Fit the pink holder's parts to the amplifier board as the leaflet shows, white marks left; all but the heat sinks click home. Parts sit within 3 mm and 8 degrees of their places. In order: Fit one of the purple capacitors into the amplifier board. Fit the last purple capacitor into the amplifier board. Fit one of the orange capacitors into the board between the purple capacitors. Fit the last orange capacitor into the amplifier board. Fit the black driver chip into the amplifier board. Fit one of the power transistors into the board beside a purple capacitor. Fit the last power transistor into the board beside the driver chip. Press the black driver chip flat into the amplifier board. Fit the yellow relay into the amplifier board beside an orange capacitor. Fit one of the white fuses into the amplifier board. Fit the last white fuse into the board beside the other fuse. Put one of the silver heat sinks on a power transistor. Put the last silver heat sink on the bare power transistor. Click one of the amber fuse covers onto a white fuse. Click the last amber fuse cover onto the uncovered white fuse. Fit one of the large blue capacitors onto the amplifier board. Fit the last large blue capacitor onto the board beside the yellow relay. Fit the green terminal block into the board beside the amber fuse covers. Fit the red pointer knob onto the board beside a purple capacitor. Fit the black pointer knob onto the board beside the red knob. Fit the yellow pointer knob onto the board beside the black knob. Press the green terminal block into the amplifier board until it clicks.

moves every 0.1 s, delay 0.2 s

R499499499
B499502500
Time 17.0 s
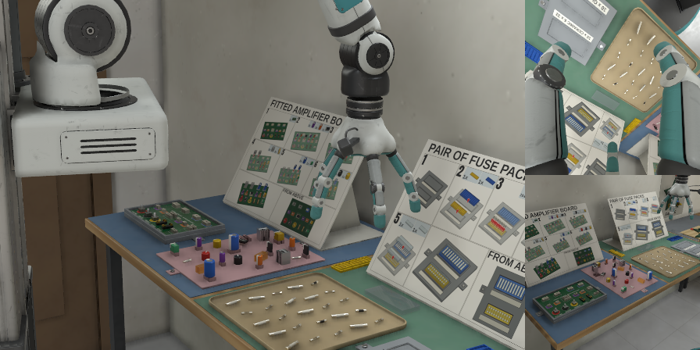C516 R539607583500600500479500598158t500410647i585472647m553573647r447573647l415472647e485460562

B496507500
B491513500
B486520500
B482526500
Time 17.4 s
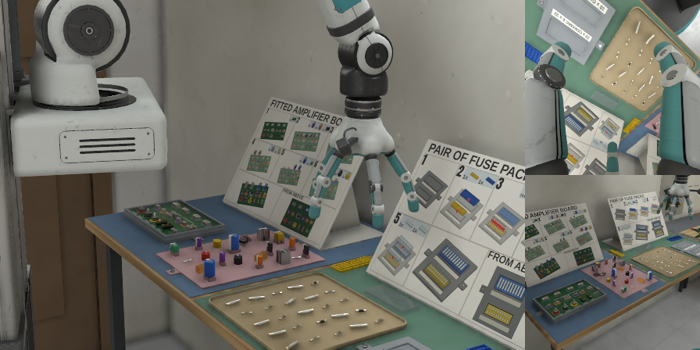C516 R538607584500600500479500598158t500410647i585472647m553573647r447573647l415472647e484460563

B479532500
B476536500
B474539500
B472542500
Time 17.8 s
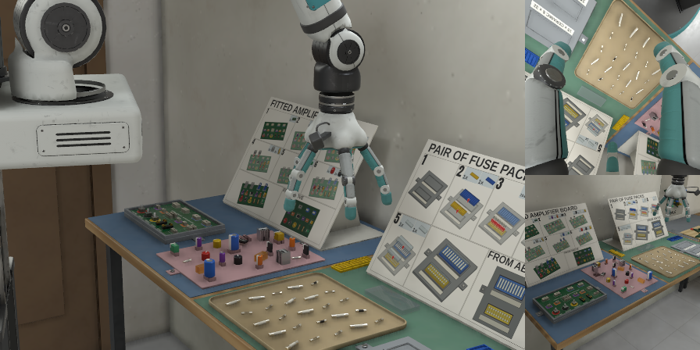C516 R527607594500600500479500598158t500410647i585472647m553573647r447573647l415472647e475460572

B471544499
B470545499
B470544500
B471542500
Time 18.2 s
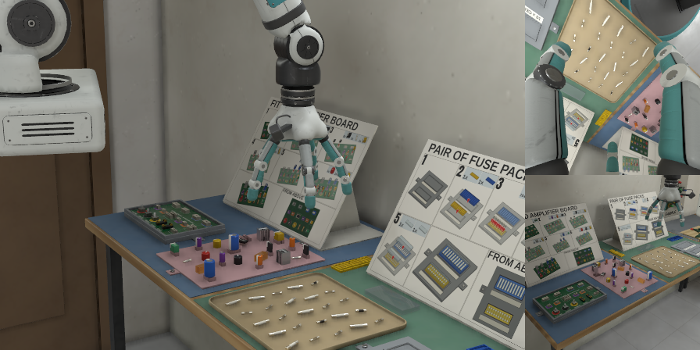C516 R511607610500600500479500598158t500410647i585472647m553573647r447573647l415472647e459460587

B473540500
B476536500
B479532500
B483527500
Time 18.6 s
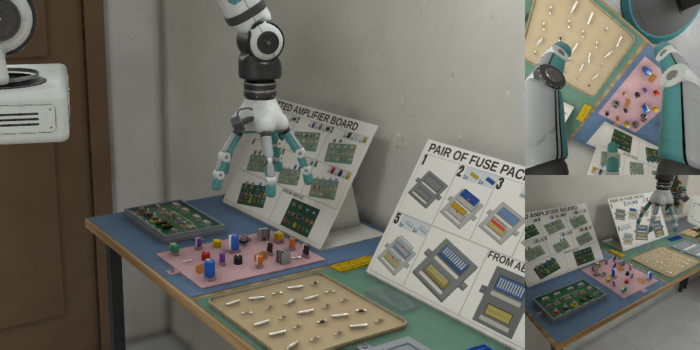C516 R496607625500600500479500598158t500410647i585472647m553573647r447573647l415472647e443460602

B486521500
B490514500
B495507500
hold
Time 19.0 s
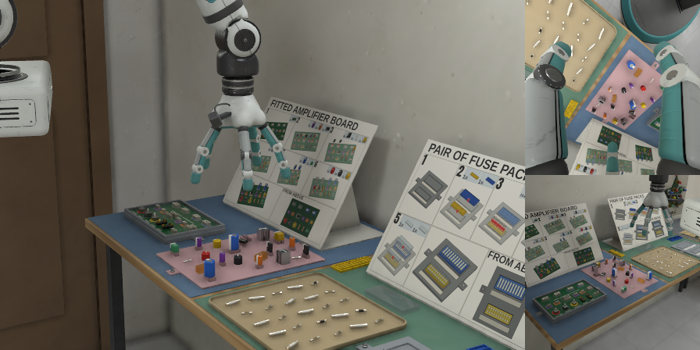C516 R486607634500600500479500598158t500410647i585472647m553573647r447573647l415472647e433460612

hold
hold
hold
hold
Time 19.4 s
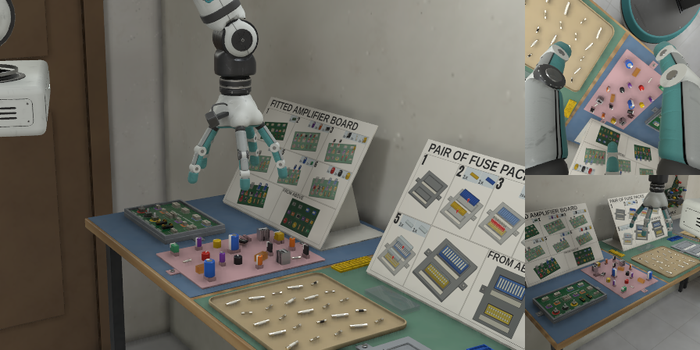C516 R486607634500600500479500598158t500410647i585472647m553573647r447573647l415472647e432460614

R499499499
hold
hold
R498499501500501500500
R495499505500503500500
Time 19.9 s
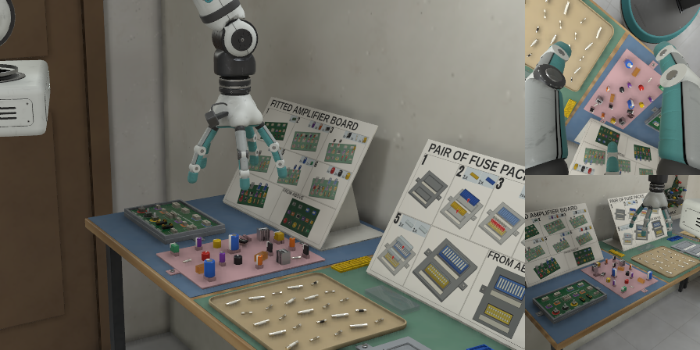C516 R486607635500600500479500598158t500410647i585472647m553573647r447573647l415472647e432460614

R487500515500510500500
R478501528500519500500
R470502541500526500500
R465502548501530500500
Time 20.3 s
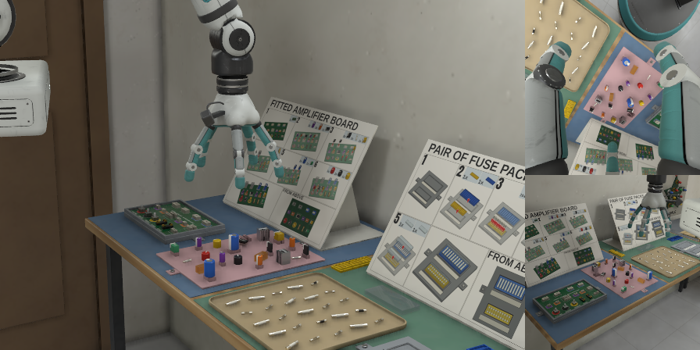C516 R483607638500600500486500599158t500410647i585472647m553573647r447573647l415472647e431460616

R467502544501528500500
R474501535501523500500
R484500520501514500500
R493499508501506500500
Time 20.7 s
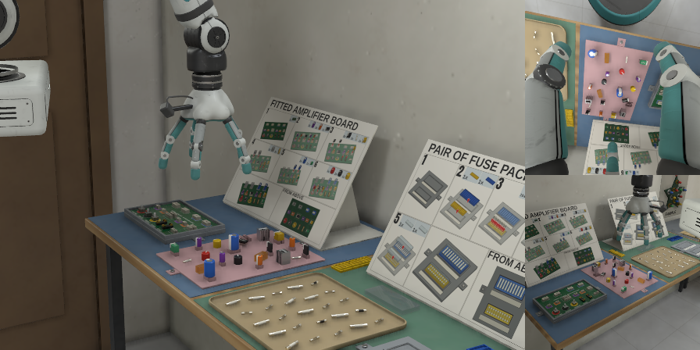C516 R470608657500600499527500596158t500410647i585472647m553573647r447573647l415472647e425460626

R498499501
hold
hold
R499499499500500500500
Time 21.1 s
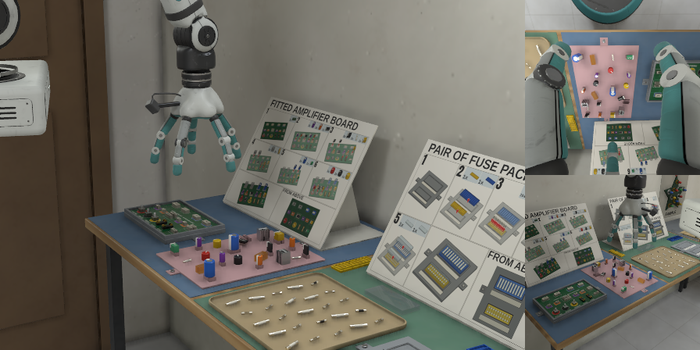C516 R466608663500600500539500592158t500410647i585472647m553573647r447573647l415472647e423460629

hold
Ri505499498l495499498
Ri513496493l487496493
Ri519494489l481494489
Ri518494489l482494489
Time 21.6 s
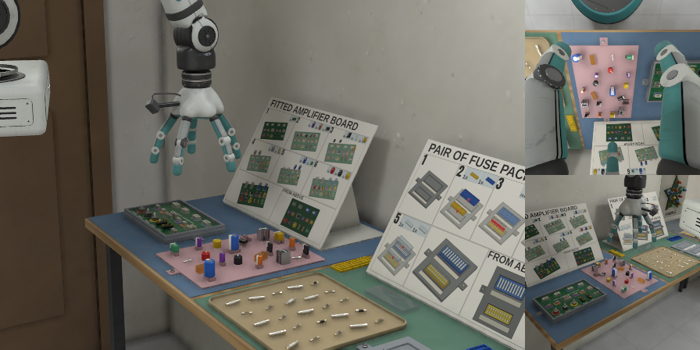C516 R466608664500600500539500592158t500410647i588472646m553573647r447573647l412472646e423460629

Ri512496491l488496491
Ri510497492l490497492
Ri504498496l496498496
hold
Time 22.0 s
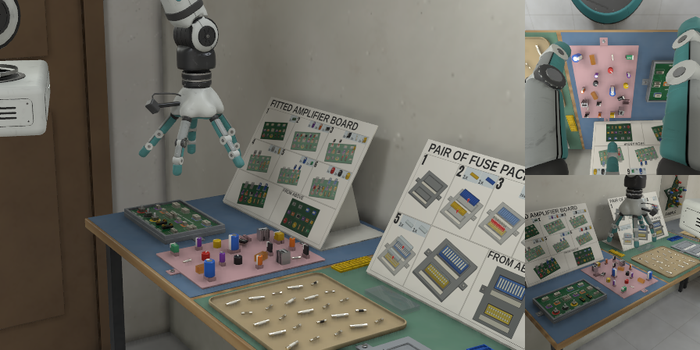C516 R466608663500600500539500592158t500410647i608465634m553573647r447573647l392465634e423460629

R499500499t500502500i503499497m499499500r501499500l497499497
R499503503t500505500m497496500r503496500
R499508510500501500500t500508500i501500499m495493500r505493500l499500499
R498517521t500510500m494492500r506492500
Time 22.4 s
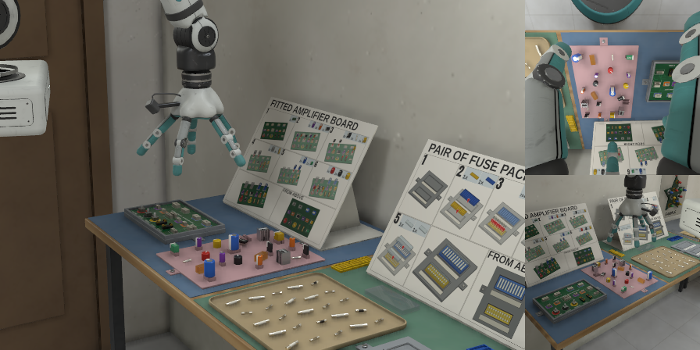C516 R466609664500600500539500592158t500411647i612463630m552572647r448572647l388463630e423460629

R497524529500501500500t500510500m494492500r506492500
R497521525500501500500t500508500m494492500r506492500
R498512515t500506500m494491500r506491500
R499504505t500505500m494491500r506491500
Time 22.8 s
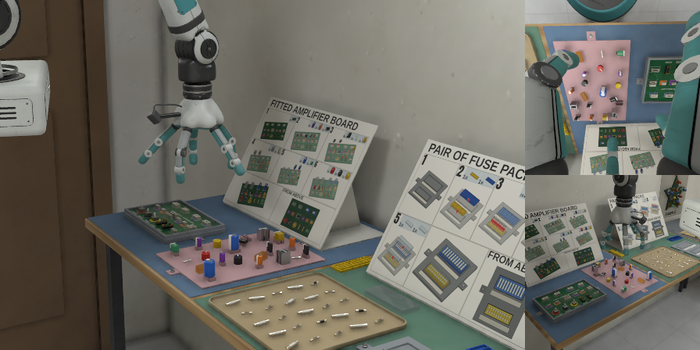C516 R466617674500600499541501591137t500424647i612463629m545562647r455562647l388463629e426466636

Rt500506500m494491500r506491500
Rt500507500m494491500r506491500
Rt500507500m493491500r507491500
Rt500508500m493491500r507491500
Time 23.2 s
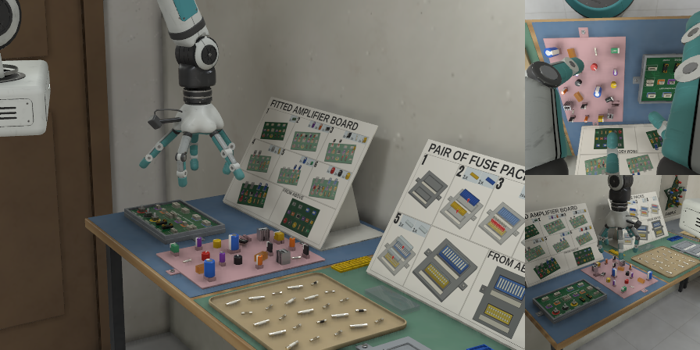C516 R465619676500600500541500591115t500431647i613463629m538551647r462551647l387463629e427469640

Rt500508500m493491500r507491500
R499499498t500508500m493491500r507491500
R499498497t500508500m493491500r507491500
R499498498t500509500m493490500r507490500
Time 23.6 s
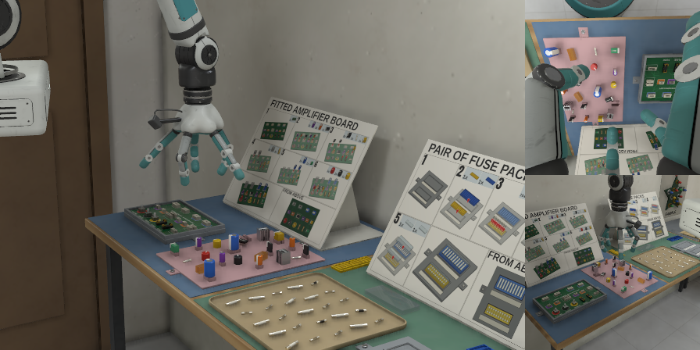C516 R466619676500600500541500591090t500441647i613463629m530541647r470541647l387463629e427469640

Rt500510500m493490500r507490500
Rt500511500m493490500r507490500
Rt500511499m493490499r507490499
Rt500511499m493490499r507490499
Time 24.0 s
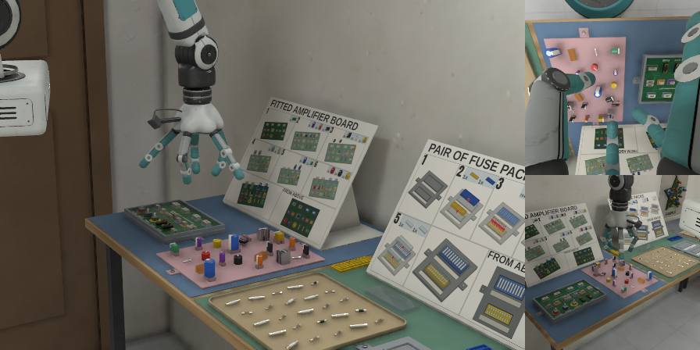C516 R465619676500600500541500591064t500452647i613463629m521529647r479529647l387463629e427469639

R499503499t500511500m493490500r507490500e500504500
R499510499t500511500m497496500r503496500e500512500
R499518499t500511500m497496500r503496500e500519500
R499523499t500511500m498497500r502497500e501524501
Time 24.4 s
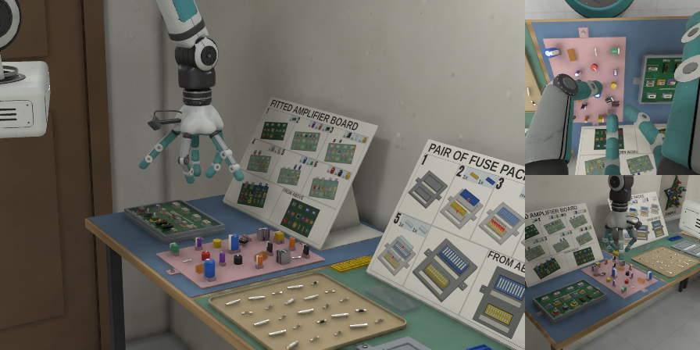C516 R465620676500600500541500591037t500466647i613463629m513518647r487518647l387463629e427470639

R499527498t500509500m499499500r501499500e503526503
R499523498t500504497i499500501m496494497r504494497l501500501e502524502
R500520499t500511494i494502505m492489494r508489494l506502505e501521500
R499518499t500501501i501500500m500499500r500499500l499500500e500520500
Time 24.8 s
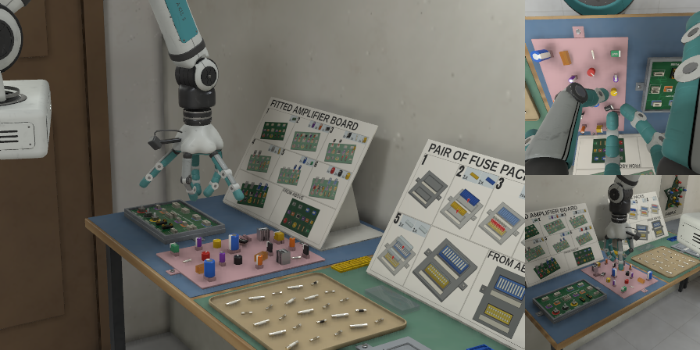C516 R465631676500600500541500591024t500479647i613463629m511516647r489516647l387463629e428479640

R499518499t500500501i501500499m500501500r500501500l499500499e500520500
R499517499t500506497i498501502m496496497r504496497l502501502e499519499
R500513499t500499502i502499499m502503502r498503502l498499499e498517498
Rt500500501i501500499m500500501r500500501l499500499e498509498
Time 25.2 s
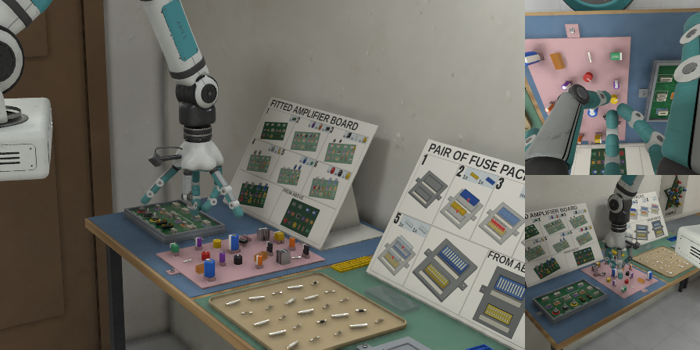C516 R465640676500600500541500591015t500482645i611464630m508512645r492511645l389464630e428488640

R499500499t500504498i497501502m498497498r502497498l503501502
Rt500498501i502499499m502503501r498503501l498499499
Rt500497502
hold
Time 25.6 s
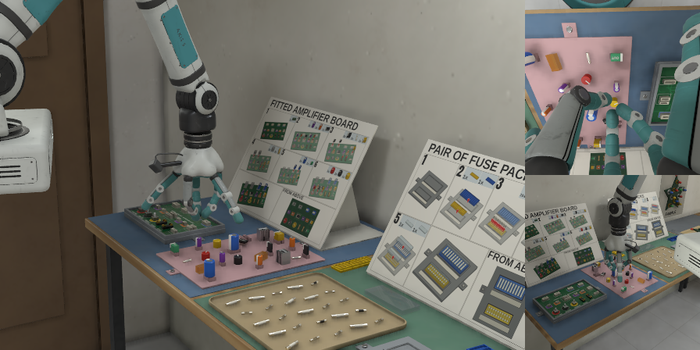C516 R465642676500600500541500591009t500487644i610465632m507509644r493509644l390465632e427492639

hold
R500502499
R500505499
R500511499
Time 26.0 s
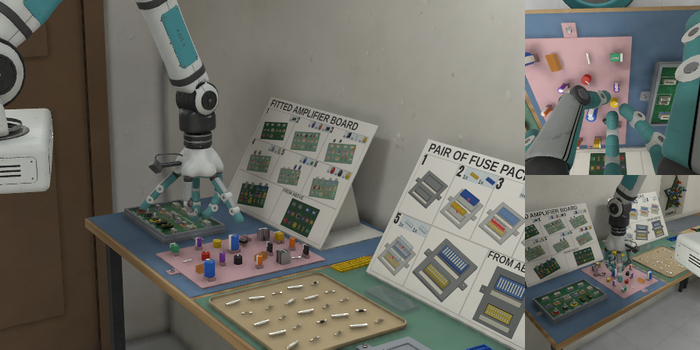C516 R465642676500600500541500591019t500482646i612463629m510514646r490514646l388463629e427492639

R500516499
R500514500
R500508500501500500500
R499503499
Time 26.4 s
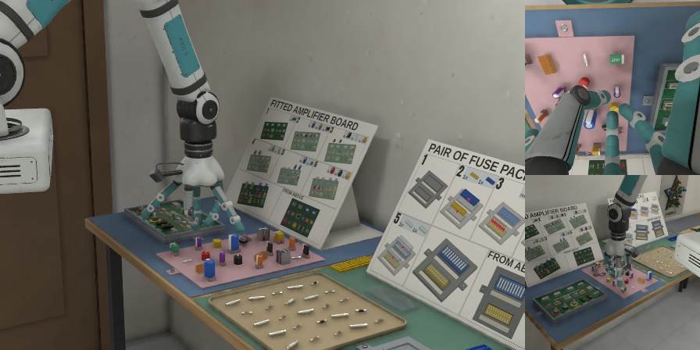C516 R466648676500600499541501591019t500482647i612463629m510514646r490514646l388463629e429496641

hold
hold
hold
R498503501
R496507503
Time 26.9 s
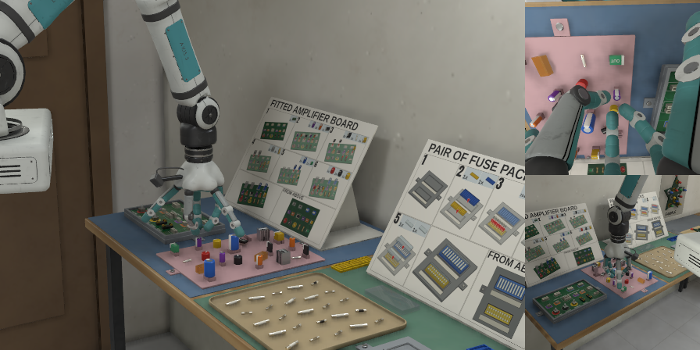C516 R466650676500600500541500591019t500482647i612463629m510514646r490514646l388463629e430497642

R496511503
R498513501
R499511500
R500507499
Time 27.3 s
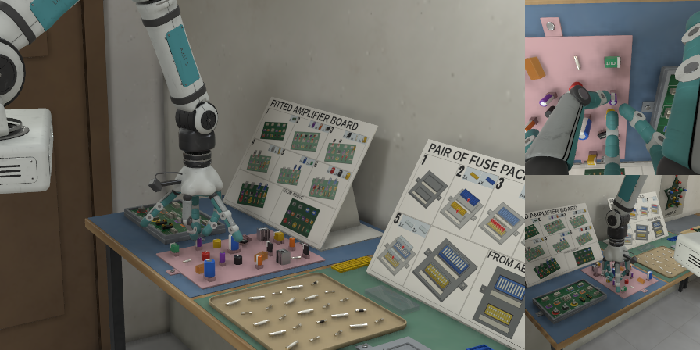C516 R465654678500600500541500591019t500482647i612463629m510514646r490514646l388463629e431500644

R499503499
hold
hold
Rt500502500m499500500r501500500
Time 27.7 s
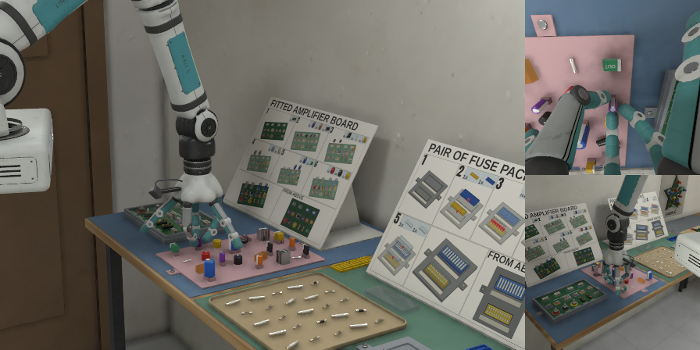C516 R465657678500600500541500591019t500482647i612463629m510514646r490514646l388463629e432502646

Rt500505500m498497500r503497500
R500500499
Rt500505500m498497500r502496500
Rt500505500m497497500r502496500
Rt500502500m497497500r502496500
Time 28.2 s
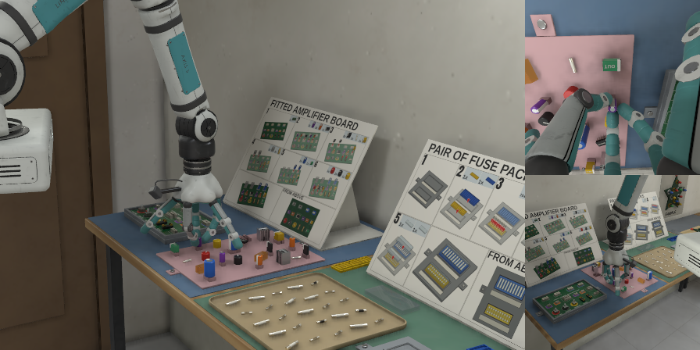C516 R465657678500600500541500591012t500487647i612463629m509512646r492512646l388463629e432503646

Rm500499500r501499500
Rt500510494i498501502m496494495r505493495l502501502
Rt500519488i495502505m491488490r509487490l505502505
R499499499t500524483i494502505m488484487r512483486l506502505
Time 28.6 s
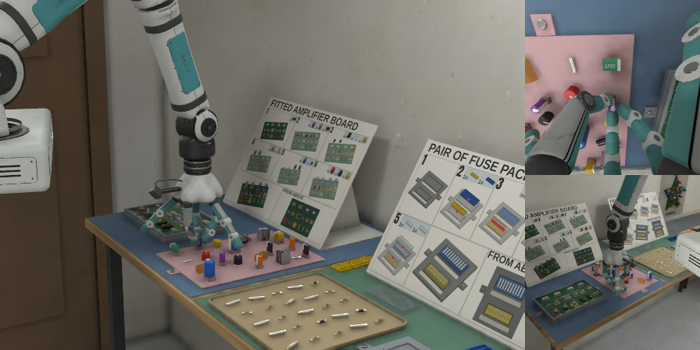C516 R465657678500600500541500591010t500488647i612463629m508511647r492511647l388463629e432503646

Rt500522484i494502505l506502505
Ri494502505l506502505
Rt500521485i494502505l506502505
Ri494502504l506502504
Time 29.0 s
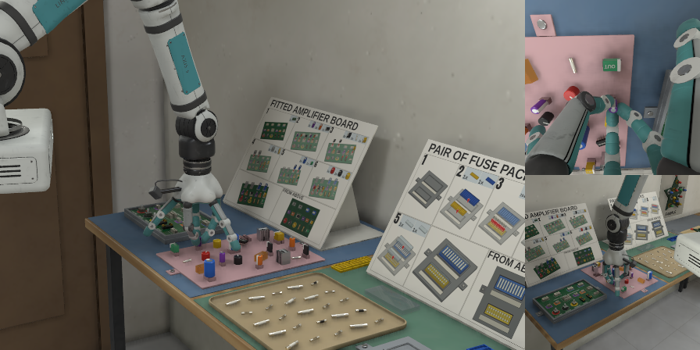C516 R465657678500600500541500591007t500490646i606466635m507510646r493509646l394466635e432503646

Ri494502504r512484487l506502504
Ri495502503l505502503
Ri494502504l506502504
hold
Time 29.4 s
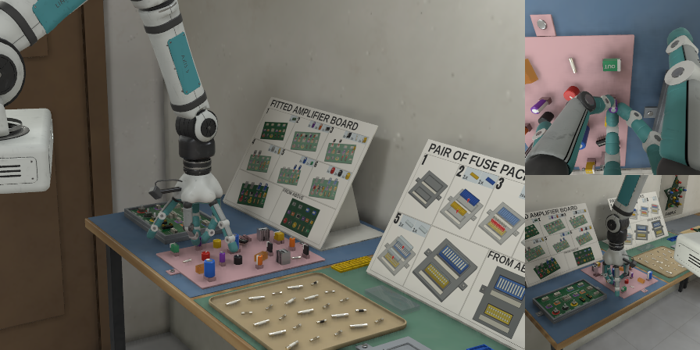C516 R465657678500600500541500591007t500490646i599468640m507510646r493509646l401468640e432503646

R499497499
R498493501500502500500
R495487509500507500500
R490483519500513500500
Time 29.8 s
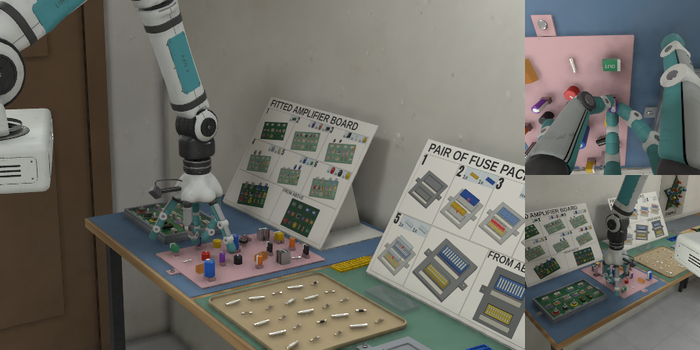C516 R464656678500600500541500591007t500490646i594470644m507510646r493509646l406470644e432502646

R483487535500524500500
R477493548500534500500
R474497555500538500500
R473498556500539500500
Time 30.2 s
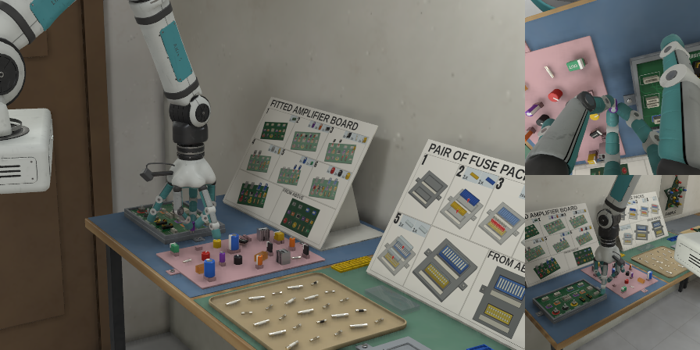C516 R459651690500600500565500576007t500490646i594470644m507510646r493509646l406470644e427500648

R472499556500540500500
R472500557501541500500
R472500559501542500500
R472500559501542500500
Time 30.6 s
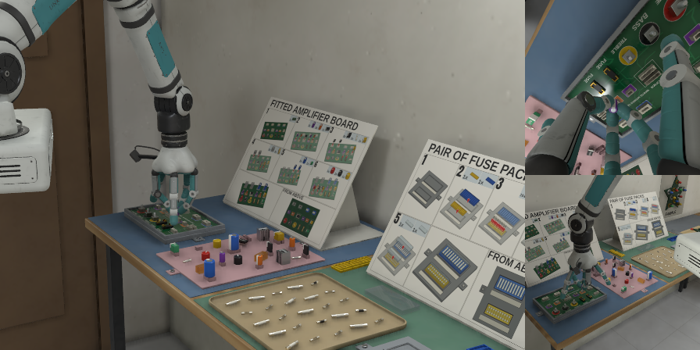C516 R448651715500600499596500527007t500490646i594470644m507510646r493509646l406470644e419506659

R475500551501536500500
R480499540501528500500
R488499525501518500500
R495499510501509500500t500520486m487485487r513484486
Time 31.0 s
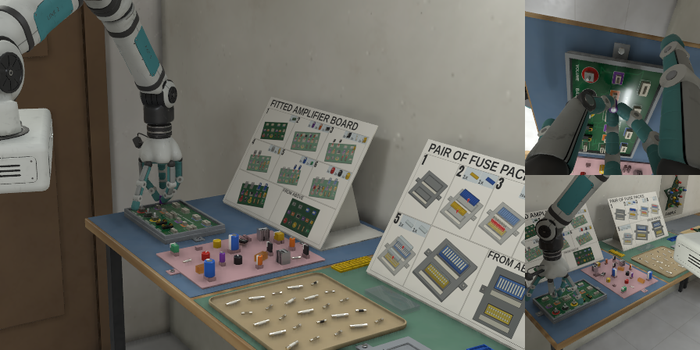C516 R437651739500600499596500471007t500490646i594470644m507510646r493509646l406470644e411517670

R498499502501503500500
hold
hold
hold
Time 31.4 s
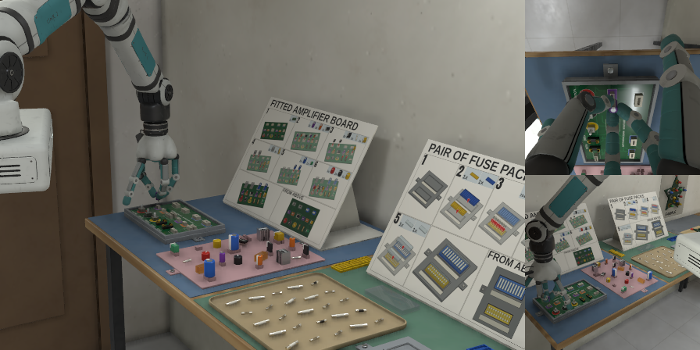C516 R435651744500600500591500459007t500490646i594470644m507510646r493509646l406470644e409521672

R500499498
R499502497500498500500
R499504497500497500500
R499505498
R499504499
R499504499
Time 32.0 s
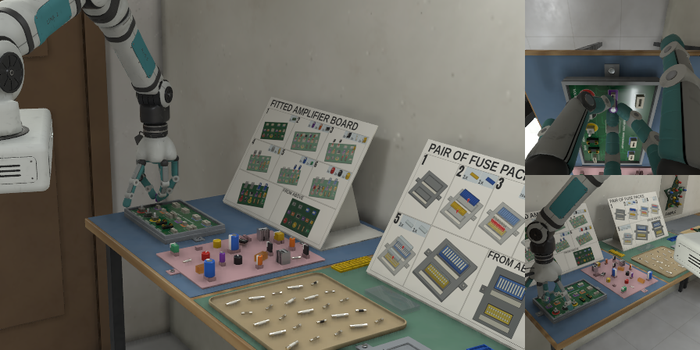C516 R435652744500600500592500461007t500490646i594470644m507510646r493510646l406470644e409521672

R499504499
R499505499
R499506498
R499506498
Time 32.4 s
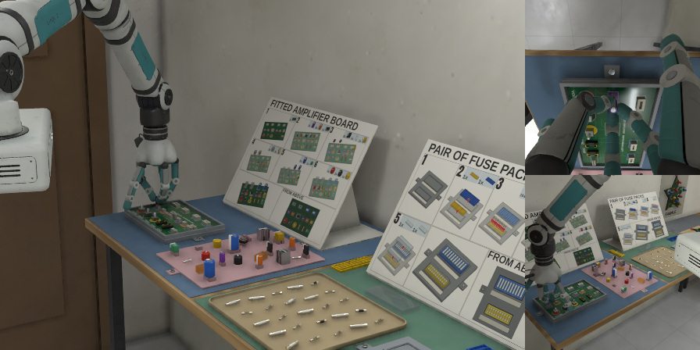C516 R435654744500600500592500462006t500490646i594470644m507510645r493509646l406470644e409522673

R500507498
R500507498
R499505498
R499505498
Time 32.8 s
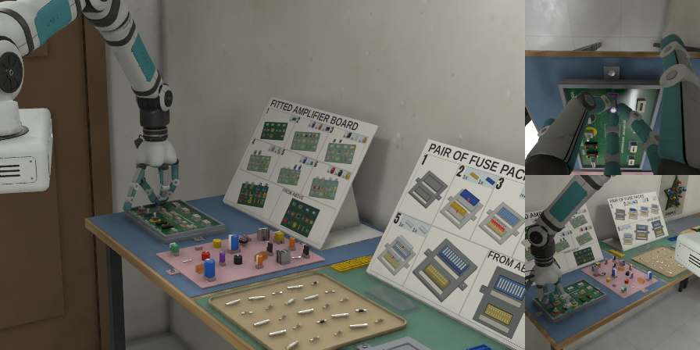C516 R435655744500600500592500462006t500490646i594470644m507510645r493509646l406470644e409523673

hold
hold
R500501499t500513492m492490493r509490492
R499502498t500503498m498497498r502497498
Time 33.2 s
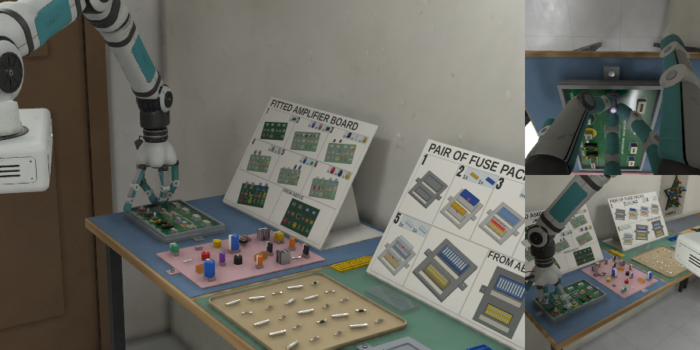C516 R435655744500600500592500462006t500490646i594470644m507510645r493509646l406470644e409523673

R499502498t500499500m500501500r500500499
R499501497r500501500
Rm500501500
Rt500499500r500501500
Rt500498500m501501500r499502500
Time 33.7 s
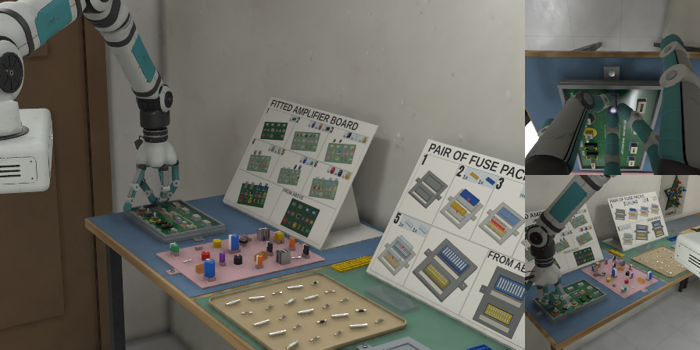C516 R435655744500600500592500462010t500488646i594470644m508511646r492511646l406470644e409523673

Rt500498499m501501499
Rm501501499r499501500
hold
R499497499t500498500i507498495m500500501l493498495
R499494499t500498501i513496491m500500501l487496491
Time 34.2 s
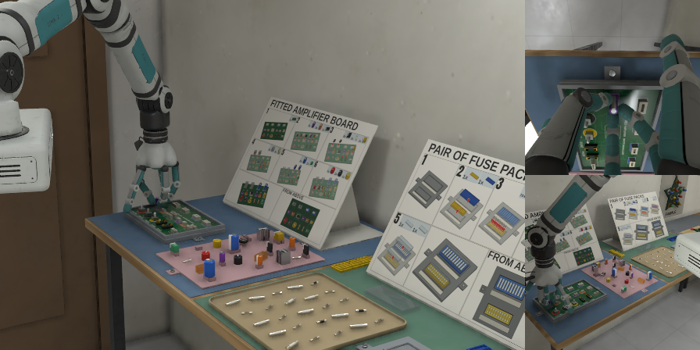C516 R435656744500600500592500462014t500486646i594470644m509513645r491513646l406470644e409523673

R500489499i514495490r499501501l486495490
R501485498t500499501i512496491l488496491
R502483494t500498501i508497493m501501501r499502501l492497493
R507488481500503500500t500498500r499501500
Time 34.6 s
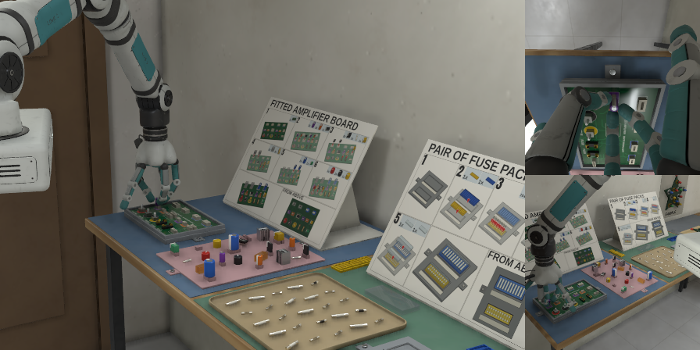C516 R435654743500600500592500462016t500484646i604466636m509513646r491513646l396466636e409522672

R515494468500506500500
R522498454500508500500i503499497m501501500l497499497
R527499443500510500500
R530499438500511500500
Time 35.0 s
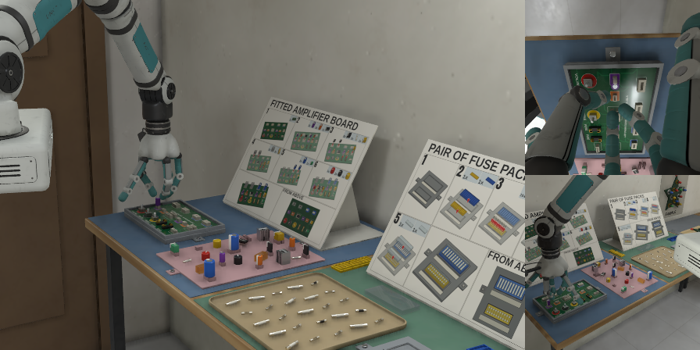C516 R439649736500600500591500458019t500482647i610464631m510514647r490514646l390464631e411514668

R530499437500511500500
R529500438500511500500
R529500438500511499500
R530500437499511499500
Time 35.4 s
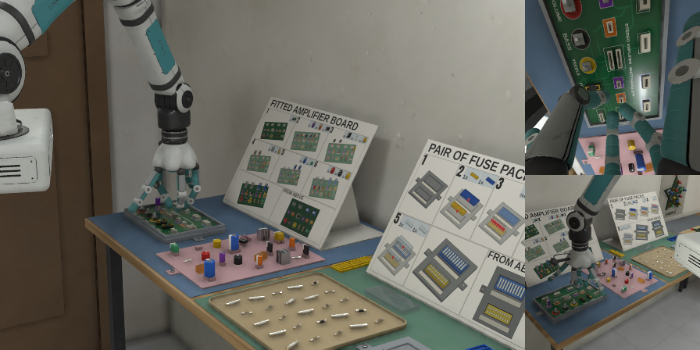C516 R451649711500600501583501444020t500482646i612464630m510514647r490514646l388464630e419504658

R530499437499511500500
R530499438500512500500
R529500439500511500500
R526499445499510500500
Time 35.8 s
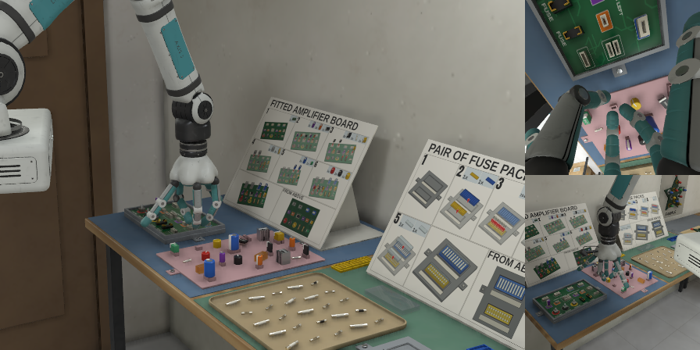C516 R464649683500600501572501431020t500482646i612464630m510515647r490514646l388464630e428498645

R522499453499508499500
R514499469499505499500
R506499484499503500500
R502499494
